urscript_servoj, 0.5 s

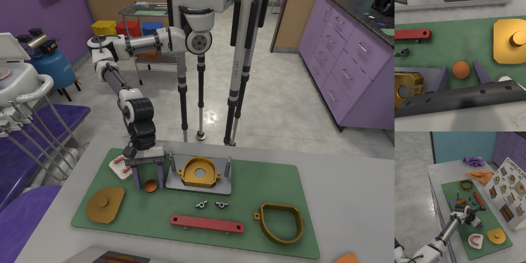R joints 56 89 -95 118 67 -58 -142, 778 87 31, 48 29 -83, 51 -86 -1, 58. Torso joints 631. Base. Camera 965 336 565, -61 -29 -74, -41 91 -1
servoj([0.9734, 1.5570, -1.6551, 2.0520, 1.1756, -1.0079, -2.4808])
rq_move(121)
set_torso([0.631])
set_base([0.000, 0.000, 0.0000])

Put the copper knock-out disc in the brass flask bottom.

servoj([0.9693, 1.5643, -1.6651, 2.0534, 1.1672, -1.0046, -2.4723])
rq_move(182)
set_torso([0.630])
set_base([0.000, 0.000, -0.0001])
